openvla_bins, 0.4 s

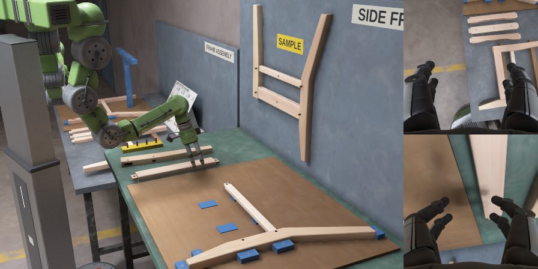R -23 99 1860, 28 86 43, -16 -40 90, 75, tips 19 -46 146, 18 45 147, -18 45 146, -18 -46 147. L -766 -266 2401, -9 66 75, 97 -11 21, 126, tips 18 74 147, 18 -74 147, -18 -74 147, -18 74 147. Base. Camera 1646, -3 -93 -36

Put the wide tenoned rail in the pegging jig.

68 129 145 115 92 120 153 128 128 128 128 128 128 128 128 128 128 128 128 128 128 128 128 128 128 255 128 128 128 128 128 128 128 128 128 128 128 128 128 128 128
